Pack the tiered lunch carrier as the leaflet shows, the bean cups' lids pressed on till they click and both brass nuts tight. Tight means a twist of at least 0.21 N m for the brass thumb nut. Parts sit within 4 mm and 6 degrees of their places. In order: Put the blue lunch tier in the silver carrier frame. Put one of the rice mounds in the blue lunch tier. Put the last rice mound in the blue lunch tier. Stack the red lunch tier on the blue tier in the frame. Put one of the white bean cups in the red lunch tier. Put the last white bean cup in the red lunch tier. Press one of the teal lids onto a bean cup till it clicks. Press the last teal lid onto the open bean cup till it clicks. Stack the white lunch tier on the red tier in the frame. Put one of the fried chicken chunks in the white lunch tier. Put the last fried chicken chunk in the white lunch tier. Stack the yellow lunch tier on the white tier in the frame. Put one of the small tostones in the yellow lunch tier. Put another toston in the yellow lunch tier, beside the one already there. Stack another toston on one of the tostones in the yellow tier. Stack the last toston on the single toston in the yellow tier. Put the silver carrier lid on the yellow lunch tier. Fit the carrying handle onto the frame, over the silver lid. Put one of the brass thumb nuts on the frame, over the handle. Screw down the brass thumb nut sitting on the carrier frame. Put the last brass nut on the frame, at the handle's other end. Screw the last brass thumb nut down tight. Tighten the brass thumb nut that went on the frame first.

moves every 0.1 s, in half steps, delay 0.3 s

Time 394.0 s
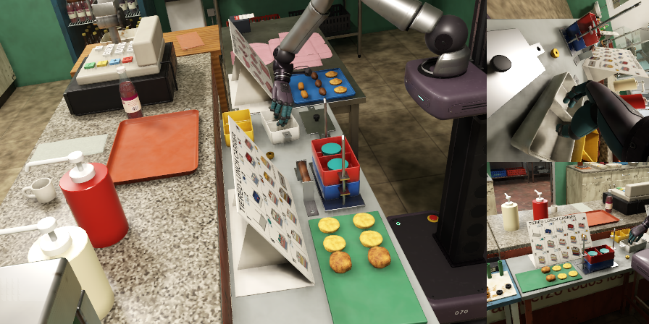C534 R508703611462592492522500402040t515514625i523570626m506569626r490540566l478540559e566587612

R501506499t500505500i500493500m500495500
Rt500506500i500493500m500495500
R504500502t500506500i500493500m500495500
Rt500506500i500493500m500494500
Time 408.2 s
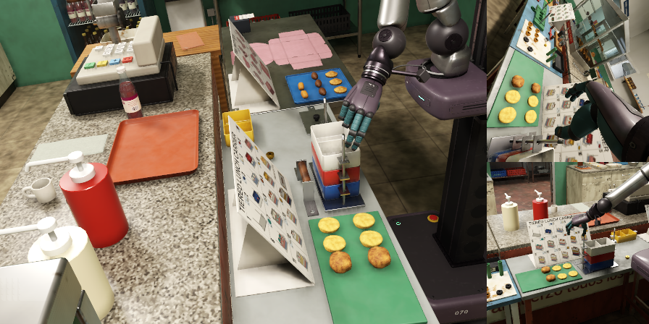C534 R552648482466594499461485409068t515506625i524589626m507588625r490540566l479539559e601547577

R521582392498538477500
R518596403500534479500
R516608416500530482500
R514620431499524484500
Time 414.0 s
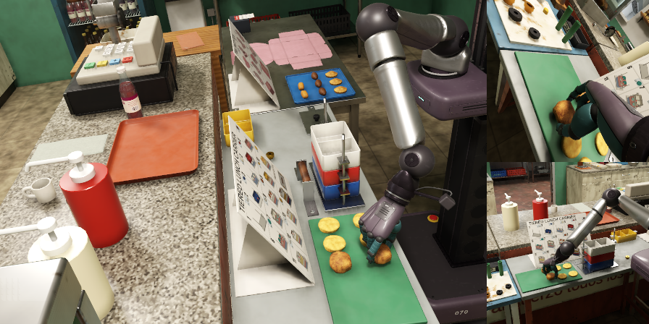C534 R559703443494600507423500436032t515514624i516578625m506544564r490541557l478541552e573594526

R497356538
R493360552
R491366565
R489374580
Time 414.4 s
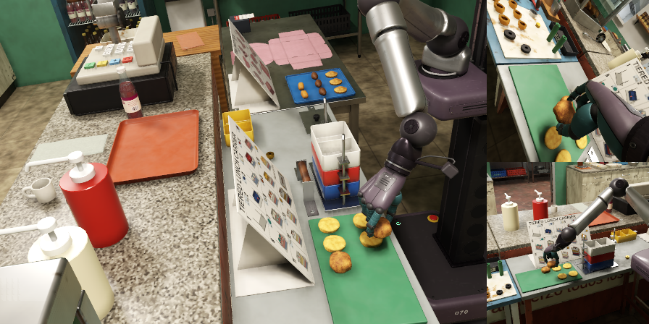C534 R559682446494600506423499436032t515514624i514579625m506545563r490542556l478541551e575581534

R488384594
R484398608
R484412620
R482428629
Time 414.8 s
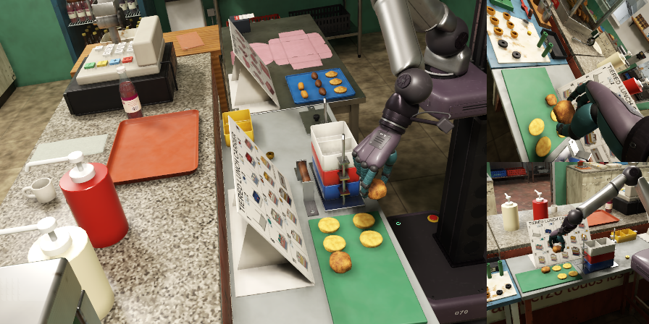C534 R557661456494600506423499436032t515514624i514579625m506545563r490542556l478541551e579567548

R480442636
R478454640
R477466645
R477476647
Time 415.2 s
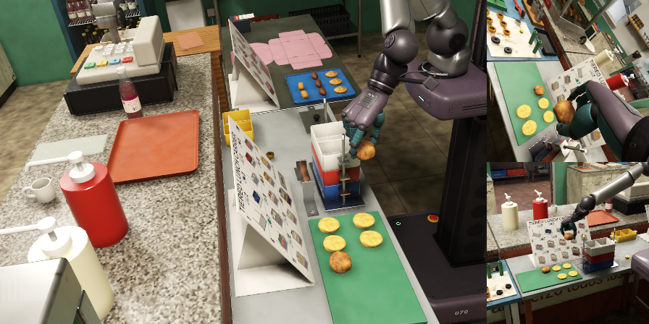C534 R554647475494600506423499436032t515514624i514579625m506545563r490542556l478541551e588555567

R478486649
R478498649
R477512647
R477532642
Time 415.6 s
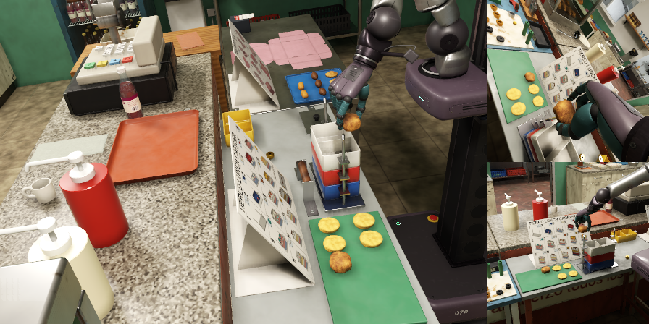C534 R550642498494600506423499436032t515514624i514579625m506545563r490542556l478541551e601548584

R479554632e518514570
R483580612e501510534
R487600584e484500485
R494600554e470496457
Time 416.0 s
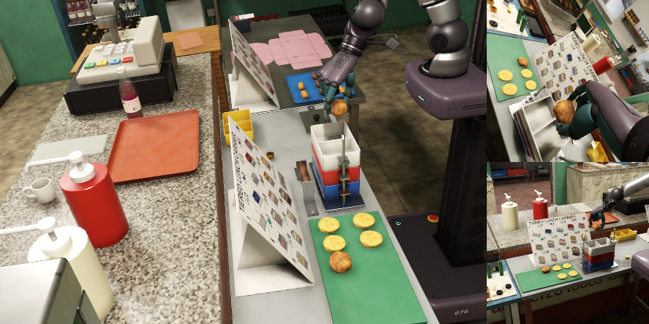C534 R546644521494600507423499436032t515514624i514579625m506545563r490542556l478541551e611547599

R499584528e466496450
R504556513e474498459
Re484498474
Rt499512499i502489499r500501499
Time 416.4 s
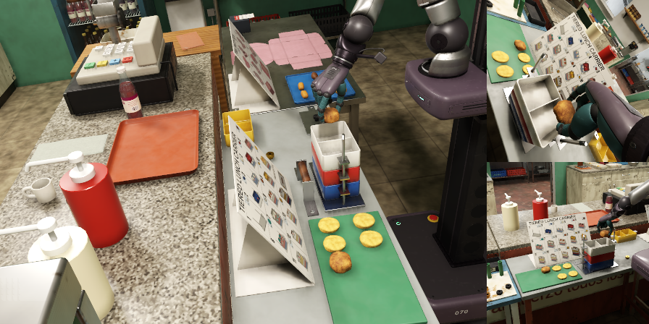C534 R544660534494600507423500436032t515514624i514579625m506545563r490542556l478541551e609548600

R503502503500500500500
hold
hold
R501508501
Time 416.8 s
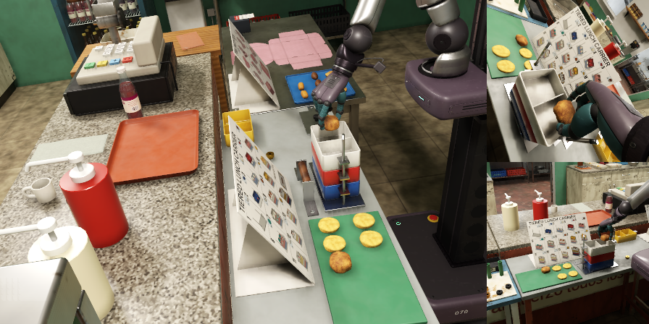C534 R544665535494600507423500436032t514514624i515579625m506545563r490543556l478541551e606547595

R504522502e474512507
R507544502t502512499
R508558500
R504558499
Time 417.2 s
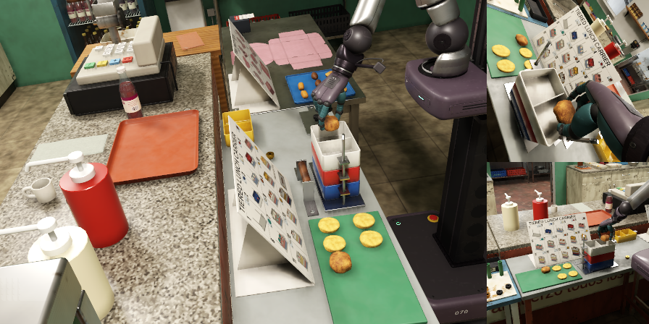C534 R544666535494600507423500436032t514514624i516579625m506545563r490543556l478541551e605547595

R501550499
R501538499
R503530500
hold
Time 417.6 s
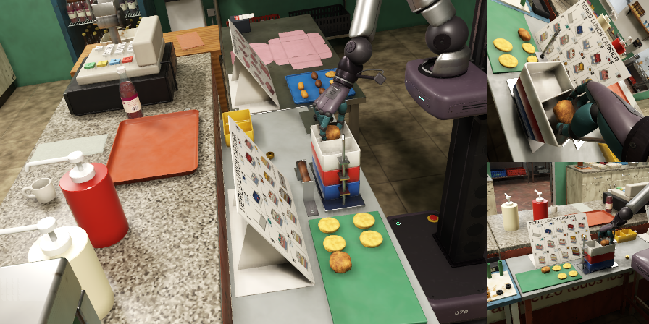C534 R545675535495600507423500436032t515514624i516579625m506545563r490543556l478541551e594555602

hold
hold
R503500500
hold
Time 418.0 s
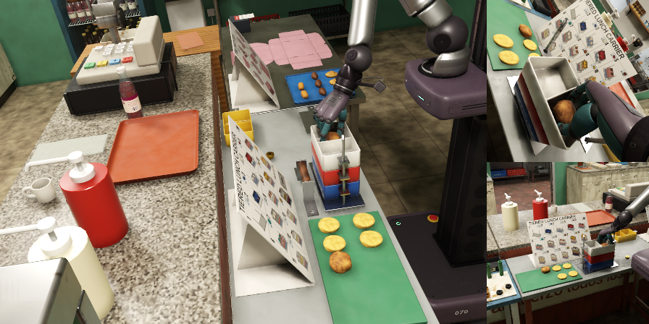C534 R545679535494600507423500436032t515514624i516579625m506545563r490543556l478541551e587561607

hold
R501498501t501506500i500494500
R501496501t499500500i500499500
R501494501t500498500i500502500
R501492501t500496500i500504500
R501480501e523482493
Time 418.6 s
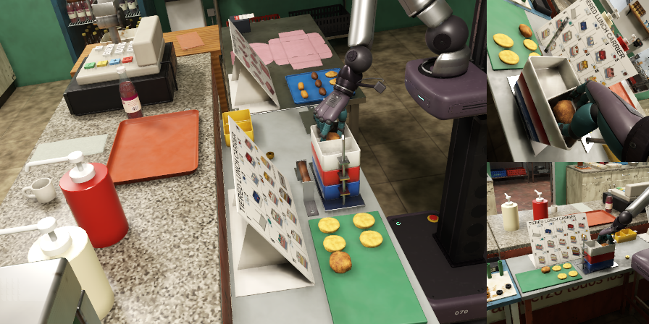C534 R545680535494600507423500436033t515514625i515579625m506545563r490543556l478541551e586562607

R503466500
R501452499m500499504r500499502l500499502
R503442495m500499507r500498506l500499503
R500436492m500499507r500499505e591430421
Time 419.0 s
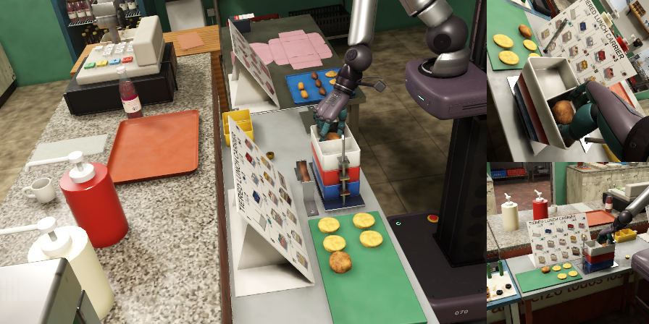C534 R545678535494600507423500436038t515510625i515583626m506545563r490543556l478541551e588561606

R499430484t500501500m500500506r500499503l501499505e589440428
R499428474m500500504r500500502e569462460
R498430464497500500500m500500503r500500502l500499504e543482497
R498432462r500500502l500500502e522498521
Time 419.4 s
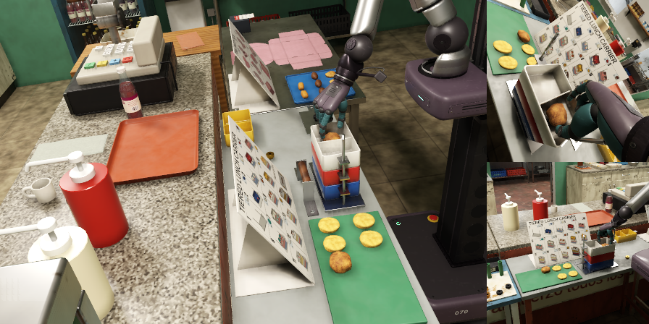C534 R545670534494600507423500436039t515509625i515583626m506543569r490541560l478540554e599551598

R497432443497502497500r500500502e502504523
R496428418497502497500r500500502e484508509
R494434392496502496500r500500502l500500501e464510484
R491442373496502496500t500498500i500502500e447514465
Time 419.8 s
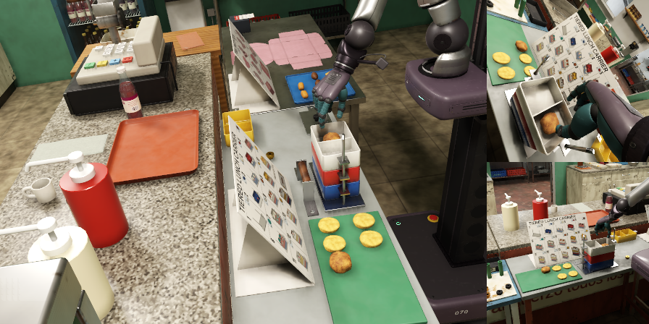C534 R544659529494600506423499436038t515510625i515583626m506543574r490541563l478539559e608546594

R490456364495504497500t500494500i500506500r500499501
R489470359495504497500
R489482356495504497500
R489492356495504497500
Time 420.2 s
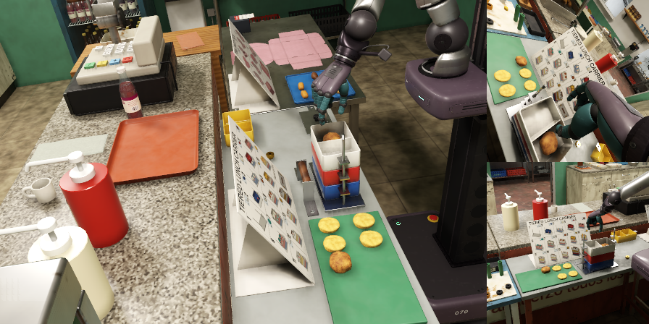C534 R543649514496600505422500437038t515510625i515584626m506543574r490541565l478539560e604548594

R489502356496504498500
R491514358496504498500
R490528361496504498500
R490544366496504498500
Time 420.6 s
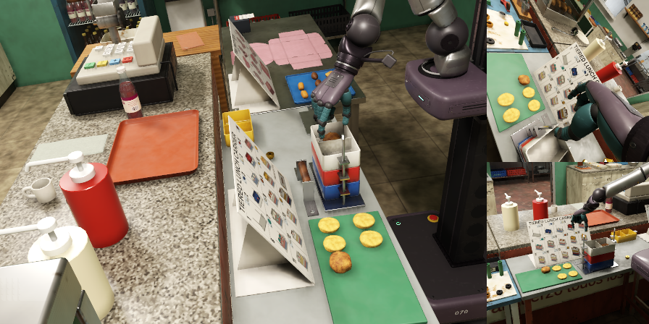C534 R540645491499600502421500439047t515505625i515589626m506543574r490540566l478539560e590553583

R491562376496504498500
R492580386494504500500e459572389
R494598401494502500500e466576396
R495614416494502500500e471578402
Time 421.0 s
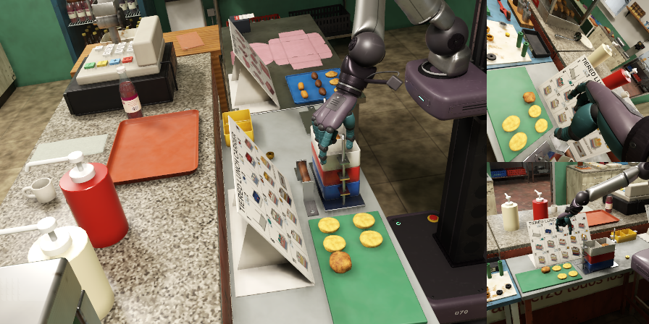C534 R538649468501600500420501440047t515504625i515589626m506543574r490540566l478539560e578562566

R495626435
R497634452
R499634466
R500630479
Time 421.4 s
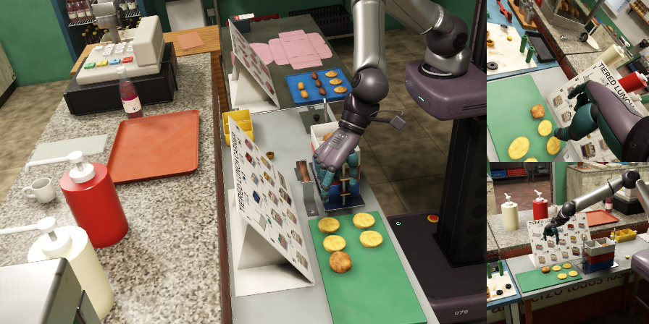C534 R537663450502600498419500442047t515504625i515589626m506543574r490540566l478539560e572574549

R501612489
R502588496
R501558501
hold
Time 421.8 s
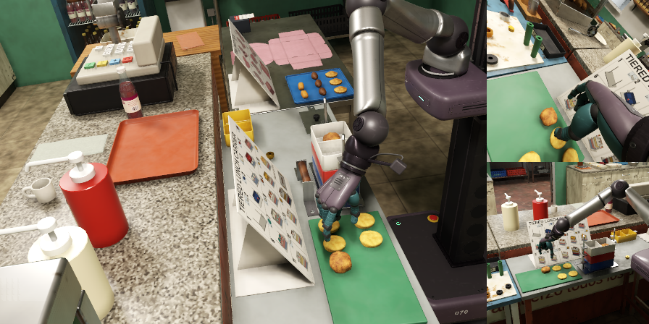C534 R536685443502600498418500442047t515504625i515589626m506543574r490540566l478539560e569587538

R501510501
hold
hold
hold
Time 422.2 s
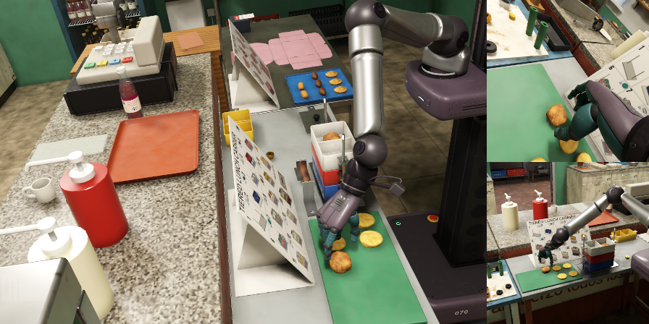C534 R536697442502600497418500442047t515504625i515589626m506543574r490540566l478539560e567593534

R500510503499502499500
R500524503
R498540504
R500548503
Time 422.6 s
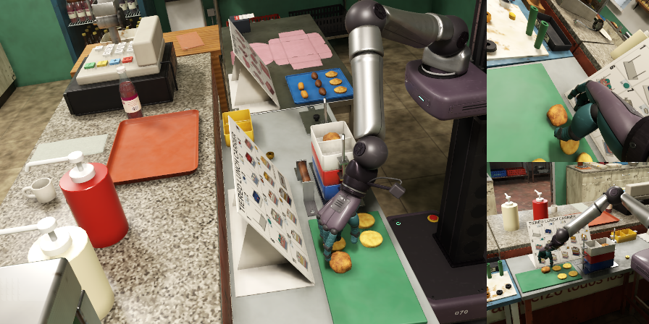C534 R536697442502600497418500442047t515504625i515589626m506543574r490540566l478539560e567594533

R500544503
R501536501t500503500i500496500
R501522501
Rt500503500i500496500
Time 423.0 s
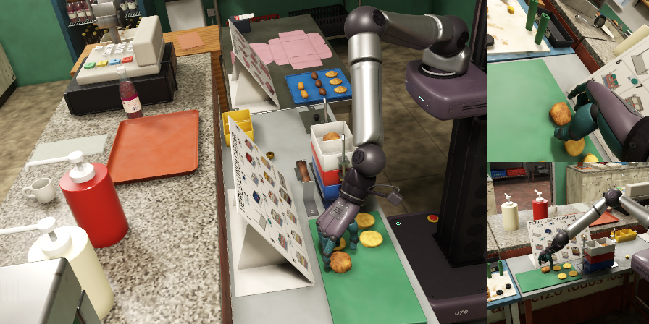C534 R536703442502600497418500443047t515504625i515589626m506543574r490540566l478539560e567597532

R503504500t500503500i500496500
R503500500t500503500i500496500
Rt500503500i500496500
Rt500503500i500495500
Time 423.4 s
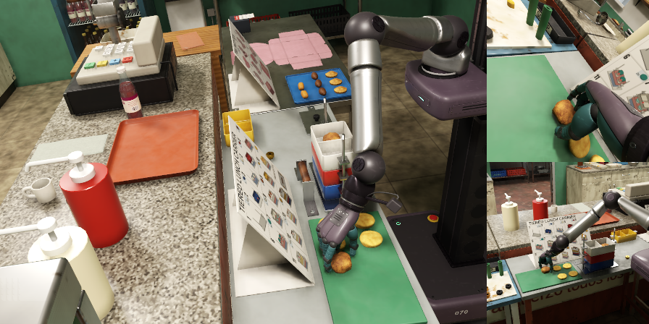C534 R536707442502600497418500443042t515507625i515585626m506543574r490540566l478539560e566600531

R501498504t500503500i500495500
Rt500499500i500500499
Rt500503500i500496500l501500499
Rt500508499i500492499m500500497r500500497l501500498
R501498501t501512499i501489499l501500497
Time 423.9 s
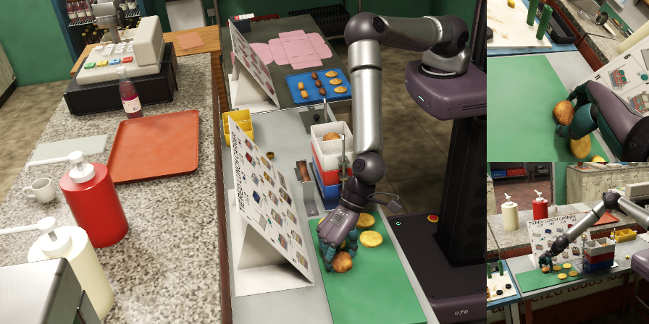C534 R536708442502600497418500443037t515510625i515580626m506543574r490540566l478539560e566600530

Rm500500497r500500497
R501490501t500513499i501488499m500500497r500500497l501500497
R501478501m500500497r500500497
R503452503m500500497r500500497l500500498
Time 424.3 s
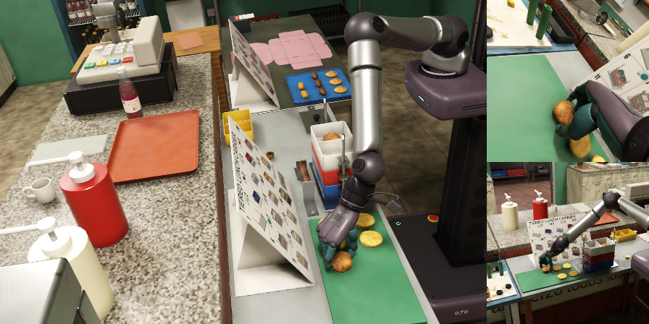C534 R536708442502600497418500443035t515511624i515578625m506543572r490540564l479539558e566600531

R501420504m500500497r500500497l500500498
R502392509
R504372513m500500497r500501498l500501498
R505364520
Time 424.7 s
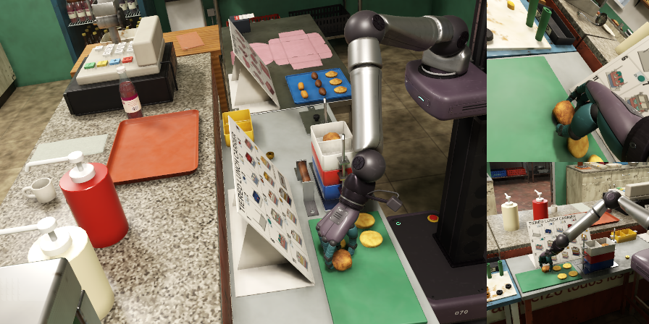C534 R536705442502600497418500443033t515512624i515578625m506543568r491540560l479539555e567599531

R507360529
R508362539m500501498r499501499l500501499
R509366549
R510370561
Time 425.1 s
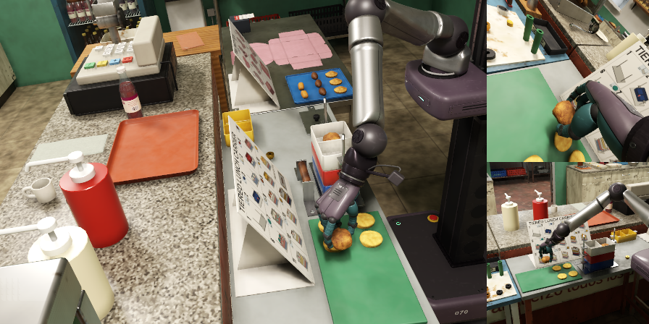C534 R536687443502600496418500443033t515512624i515577625m506543565r491540558l479540552e568588538

R512378573m500501500r500501499l500501499
R514386587
R517398600
R517412611
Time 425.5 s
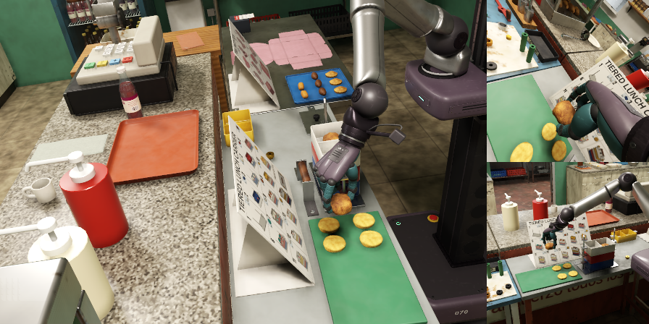C534 R537665450502600496418499443034t515512624i515577625m506544563r490541557l478541552e572575549

R518424621e564432604
R519438628501498499500
R521452634
R521464637
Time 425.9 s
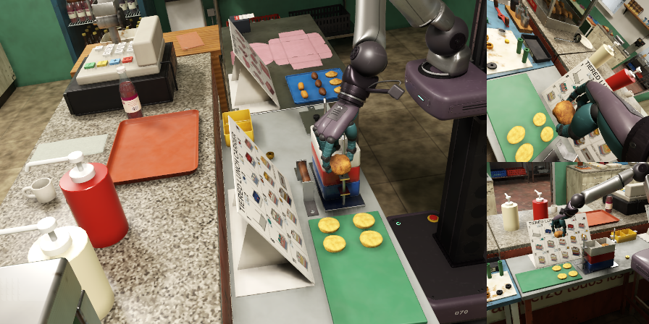C534 R539648465502600496418499443034t515512624i515577625m506545563r490542556l478542551e578562565

R521476640
R520492638
R520512633e578478578
R518544613e558486553
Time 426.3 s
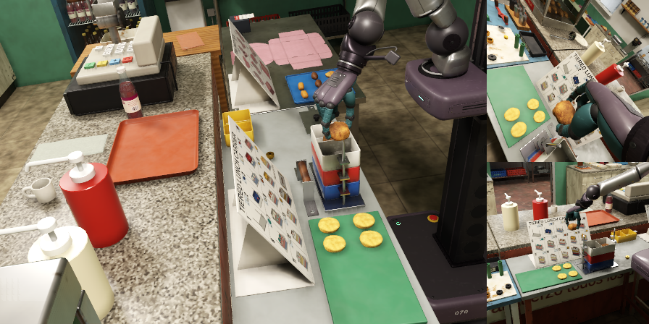C534 R542639485502600496418500442034t515512624i515577625m506545563r490542556l478542551e591553582

R514580587e527492516
R510606559500498500500e497496479
R505618536e479498444
R506608522e474498429
